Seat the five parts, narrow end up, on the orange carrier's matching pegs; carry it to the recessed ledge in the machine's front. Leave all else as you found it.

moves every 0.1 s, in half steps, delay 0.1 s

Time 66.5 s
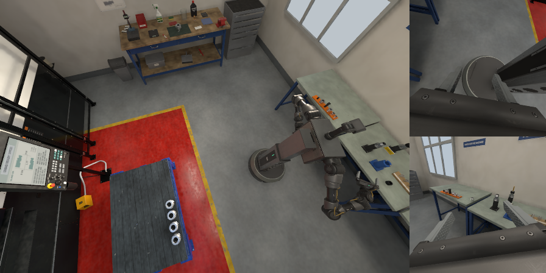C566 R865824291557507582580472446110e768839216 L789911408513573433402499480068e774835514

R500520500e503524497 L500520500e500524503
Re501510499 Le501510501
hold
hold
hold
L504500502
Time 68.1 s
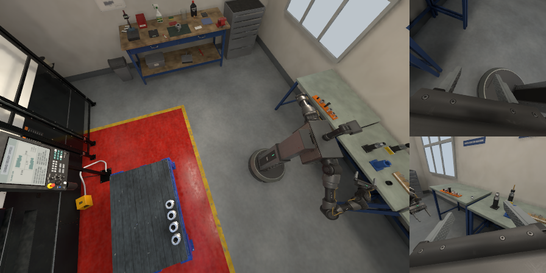C566 R865827291557507582580472446110e769844216 L831906418534570437412501453071e784833516

L609480527499478499500e540490494
L609480527499478499500
L609478527499480499500
L610478525497478497500
L609480527499478496500
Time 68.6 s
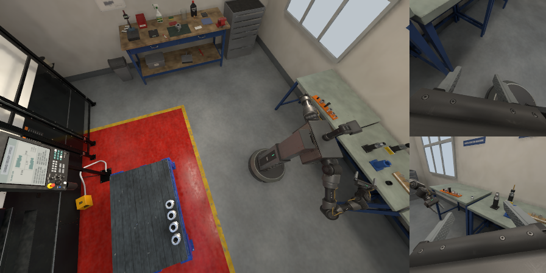C566 R865827291557507582580472446110e769844215 L861900425546569444423501437071e795832514

L610480528500478497503
L610478528499478499500
L609478527499478499500
L609478527499478499500
L610478528499478499500
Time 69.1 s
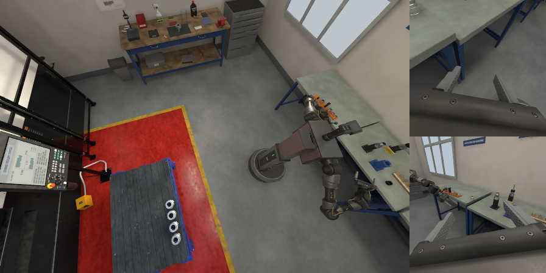C566 R865827291557507582580472446110e769844215 L891895432558567454437501422074e806833508

L610478528500478497500e554496468
L610480528500476497500e555494465
L607480528497476497500
L607480528497478497500
L607478528500478497500
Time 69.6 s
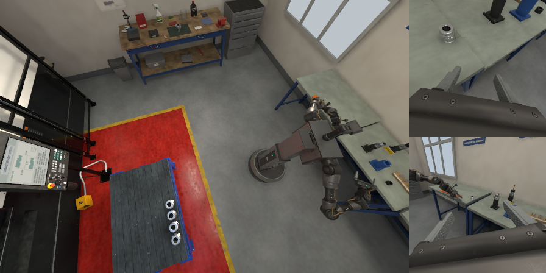C566 R865827291557507582579472446110e769844216 L920889439568565465454500411074e821832499

L607478528500478497500
L600482526499478499500
L591484524499480499503
L567486518500486497500
L543490513501490499500
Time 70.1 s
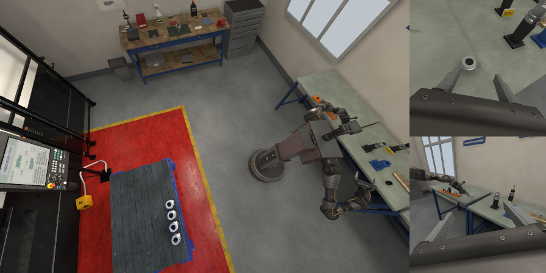C566 R866827291557507582580472446110e769844216 L949884446574563478472499404077e838830482

L519496507
L505500503
hold
hold
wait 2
L508514501500500500496
